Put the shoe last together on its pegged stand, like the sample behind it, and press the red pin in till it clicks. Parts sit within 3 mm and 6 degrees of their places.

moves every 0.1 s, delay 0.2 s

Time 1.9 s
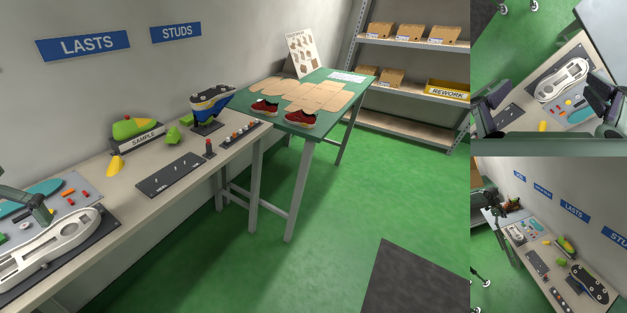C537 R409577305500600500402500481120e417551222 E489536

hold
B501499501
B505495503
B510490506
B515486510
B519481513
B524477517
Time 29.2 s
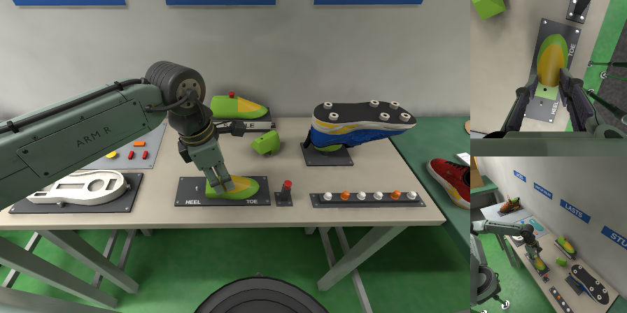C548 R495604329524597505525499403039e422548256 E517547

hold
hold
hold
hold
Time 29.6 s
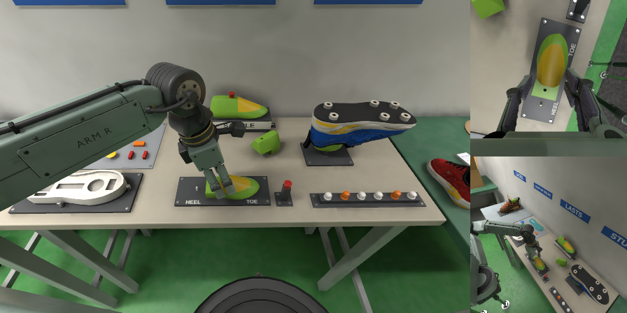C548 R495604329524597505525499403064e422548256 E517547

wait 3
R500491500
R500483500500501500500
R500480500500505500500
R501481500500509501500
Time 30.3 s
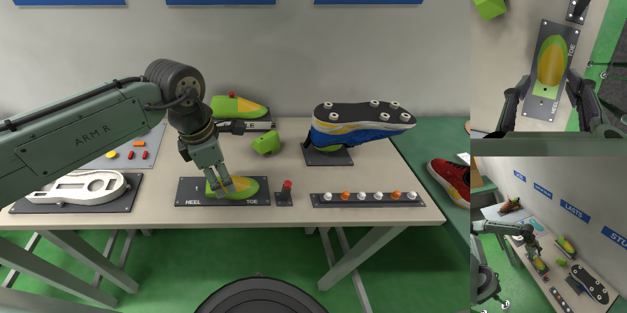C548 R495601329524597505524499403065e423547256 E517547

R502483501500514501500
R503485503500517501500
R504486505500519502500e504498520
R505487506500520502509e506496522
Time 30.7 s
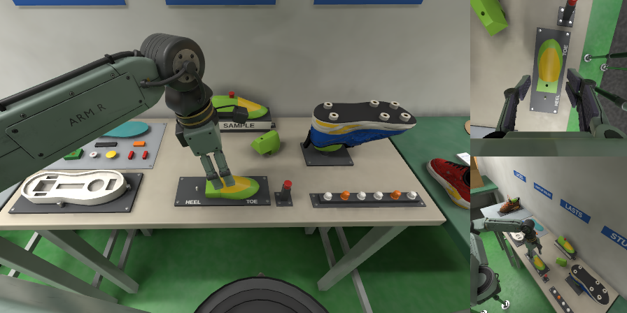C548 R495594329523597502510500400065e423547258 E517547

R507488508500520502500
R508490509500519502500
R509491509500519502500
R509492510501519502500
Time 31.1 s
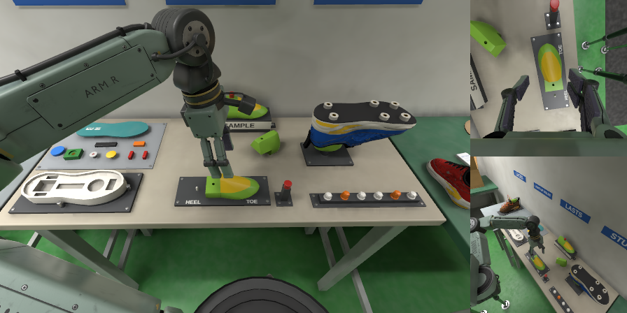C548 R498588332520598496481500402073e425546267 E517547

R509493511501519501500
R509495511501519501500
R510496511501519502500
R510496511501519502500e512498523
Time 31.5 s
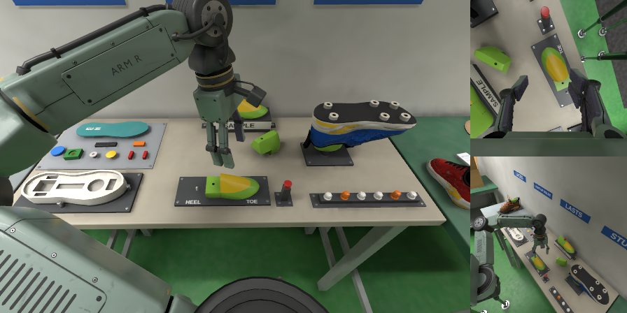C548 R501585336517598491454500411074e429546278 E517547

R510496511501519502500e512498521
R510497512501519501500e512500521
R510498512502519501500
R510498512502519501500
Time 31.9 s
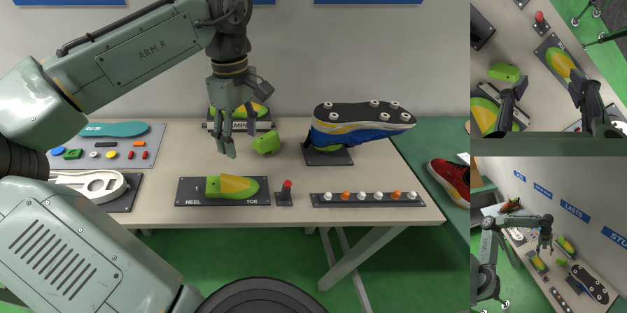C548 R505583341511599489431499427074e433546288 E517547

R510498512502519501500
R510498512501519501500
R510499512502519501500
R510499512502519501500
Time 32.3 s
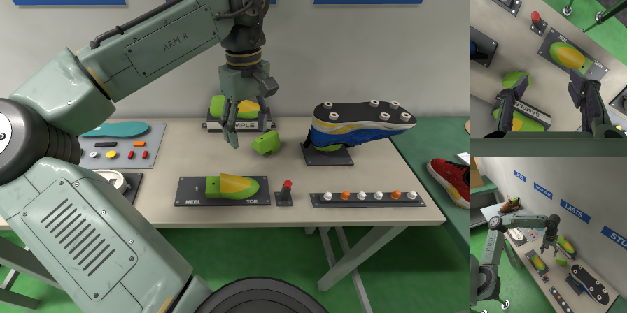C548 R510582347506599488412500453074e440548299 E517547

R511499512502519500500e513501516
R511500512502519500500e512493510
R510500512502519501500e512487506
R510500512502519501500e512492508
